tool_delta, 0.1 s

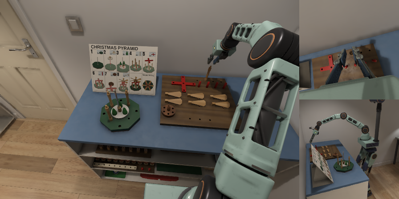R 390 496 767, 5 85 53, 100 0 -9, 24. Base. Head 5 48. Camera 680, 0 74 67, 100 0 0

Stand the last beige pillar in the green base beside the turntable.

R493503512 B500500500 E500500
